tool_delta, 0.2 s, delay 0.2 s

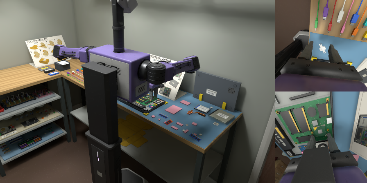R 129 798 1495, -1 100 1, 70 0 72, 42. L -250 757 1642, -1 100 0, 70 1 72, 52. Base. Camera 840, 0 45 89, 100 -1 0

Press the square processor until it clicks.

R500500500500500500459 L500500500 B500500500
